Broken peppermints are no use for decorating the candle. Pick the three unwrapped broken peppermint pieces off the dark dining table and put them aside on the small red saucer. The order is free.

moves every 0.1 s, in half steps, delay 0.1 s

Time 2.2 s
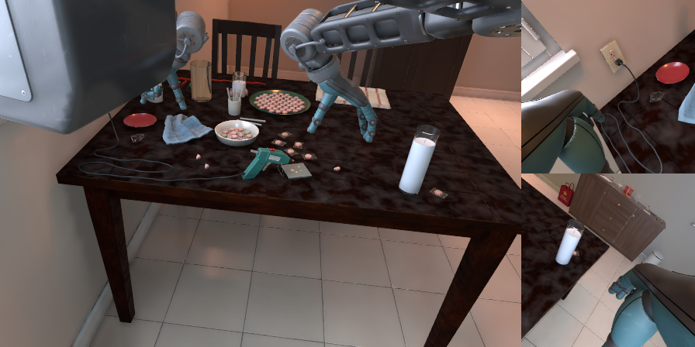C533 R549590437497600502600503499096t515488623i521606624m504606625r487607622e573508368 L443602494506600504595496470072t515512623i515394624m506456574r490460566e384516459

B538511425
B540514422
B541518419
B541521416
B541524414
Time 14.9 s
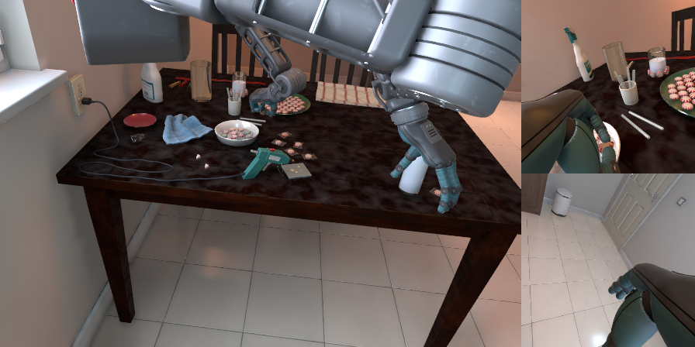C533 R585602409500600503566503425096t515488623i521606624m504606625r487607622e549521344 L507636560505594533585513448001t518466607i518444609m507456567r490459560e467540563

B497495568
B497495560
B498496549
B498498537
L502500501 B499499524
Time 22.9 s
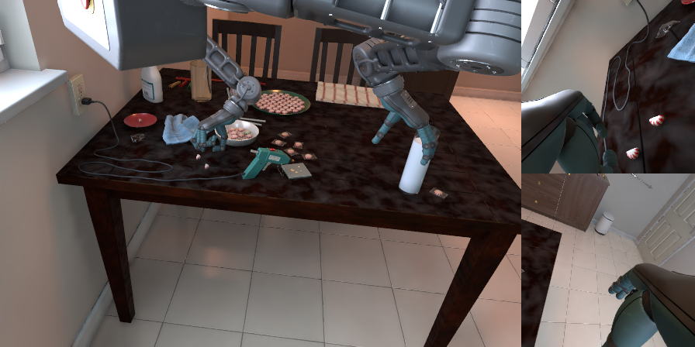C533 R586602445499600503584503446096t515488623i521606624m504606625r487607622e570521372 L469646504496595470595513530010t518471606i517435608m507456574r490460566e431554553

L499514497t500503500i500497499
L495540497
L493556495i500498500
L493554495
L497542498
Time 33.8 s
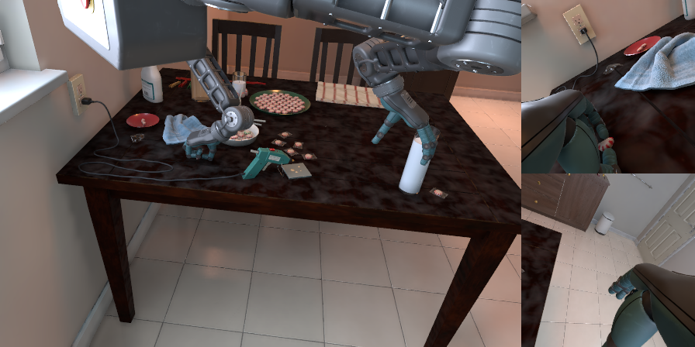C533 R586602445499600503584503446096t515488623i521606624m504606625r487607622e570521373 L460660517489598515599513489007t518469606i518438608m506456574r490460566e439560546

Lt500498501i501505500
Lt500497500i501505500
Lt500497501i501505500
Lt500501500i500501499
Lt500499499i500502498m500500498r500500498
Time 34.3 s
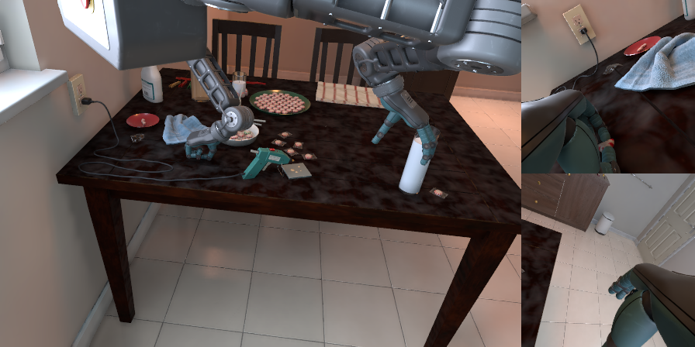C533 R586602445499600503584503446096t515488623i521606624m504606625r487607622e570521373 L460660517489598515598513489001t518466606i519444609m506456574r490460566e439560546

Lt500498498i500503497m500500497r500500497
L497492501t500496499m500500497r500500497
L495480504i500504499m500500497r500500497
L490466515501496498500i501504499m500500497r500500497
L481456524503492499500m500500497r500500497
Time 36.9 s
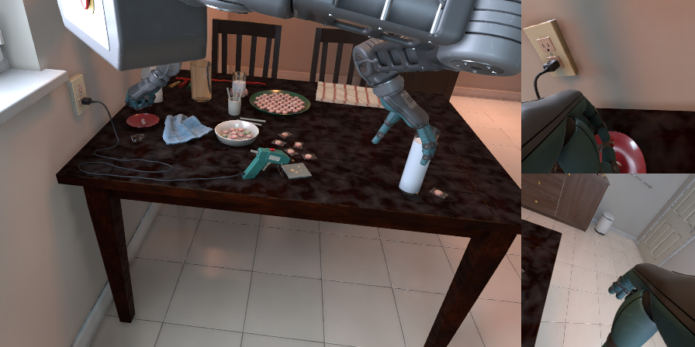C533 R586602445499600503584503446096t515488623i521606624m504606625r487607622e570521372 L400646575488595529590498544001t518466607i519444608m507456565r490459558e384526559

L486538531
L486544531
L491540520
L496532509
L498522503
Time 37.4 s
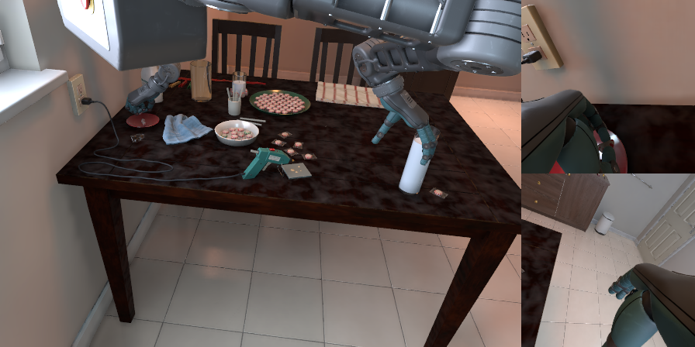C533 R586602445499600503584503446096t515488623i521606624m504606625r487607622e570521372 L397654581487595529590499544001t518466607i519444608m507456565r490459558e389532560

hold
hold
L502500501
hold
Li500502499m500499500r500499500
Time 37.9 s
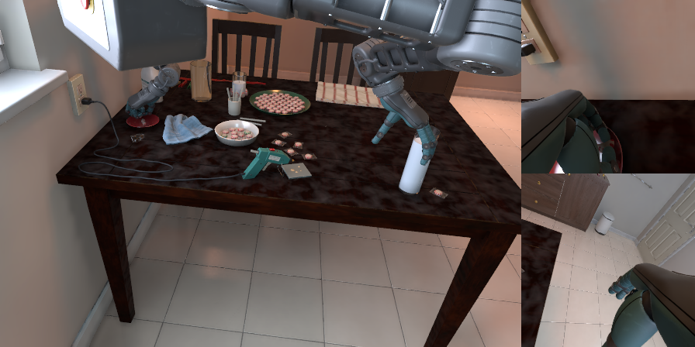C533 R586602445499600503584503446096t515488623i521606624m504606625r487607622e570521372 L397657581487595529590499544001t518466607i519444608m507456565r490459558e390534560

Lt500499500i500501500m500499500
Lt500501500i500499500m500501500r500501500
Lt500504501i500497500m500501500r500501500
Lt500506501i500494500
Lt500505500i499491500m500500504r500501504
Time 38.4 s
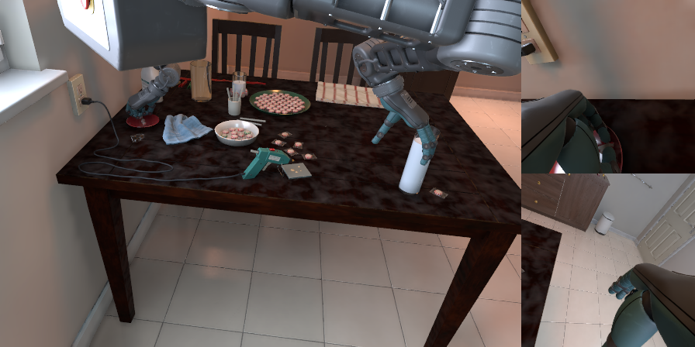C533 R586602445499600503584503446096t515488623i521606624m504606625r487607622e570521372 L397657581487595529590499544004t518469607i519442608m507456565r490459558e391534560

Lm500500506r500501506
Lt500501499i499495499m500500506r500501506
L498500499i499497499m500500505r500500504
L500492500
L500482500i499500500m500500502
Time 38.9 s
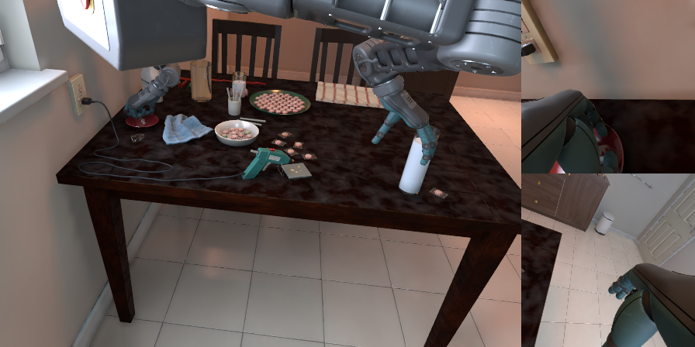C533 R586602445499600503584503446096t515488623i521606624m504606625r487607622e570521372 L397657581487595529590499544012t518472606i518433607m507457572r490460564e390534560

L504466501i500501501r500500501
L507452500
L516436499i500501500m500500501
L524426500
L531426497
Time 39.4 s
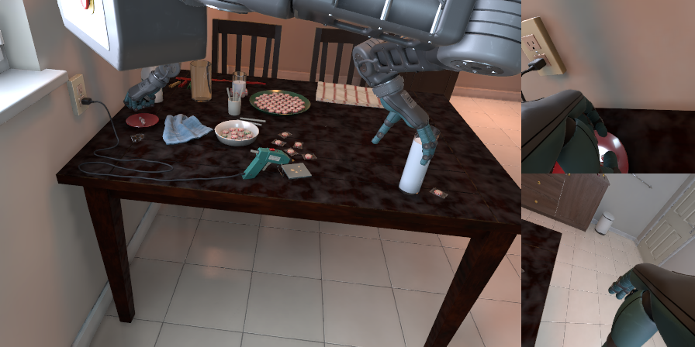C533 R586602445499600503584503446096t515488623i521606624m504606625r487607622e570521372 L399646581488595529590498544012t518473606i517434608m507457574r490460566e385527559

L534434497
L531446497
L523460499
L513478499
L504492501
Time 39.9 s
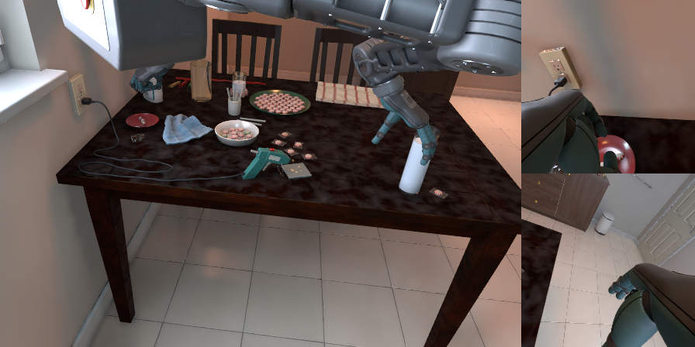C533 R586602445499600503584503446096t515488623i521606624m504606625r487607622e570521372 L406630580488595529590498544012t518473606i517434608m507457574r490460566e380521558

hold
hold
hold
hold
hold
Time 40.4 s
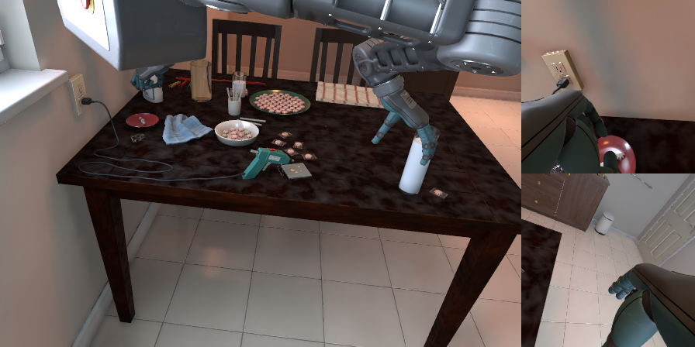C533 R586602445499600503584503446096t515488623i521606624m504606625r487607622e570521372 L407629581487595529590499544012t518473606i517434608m507457574r490460566e380520558

hold
hold
hold
hold
hold
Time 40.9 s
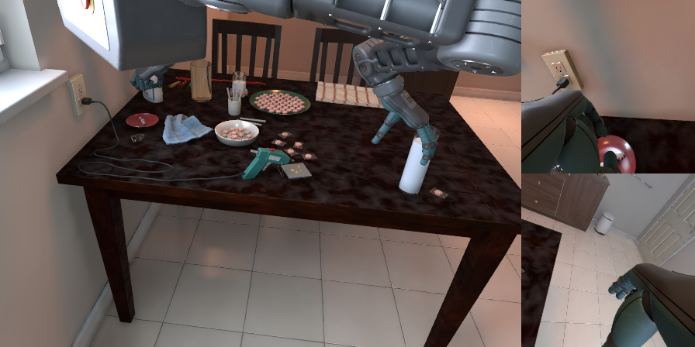C533 R586602445499600503584503446096t515488623i521606624m504606625r487607622e570521372 L407629581487595529590499544012t518473606i517434608m507457574r490460566e380520558

done
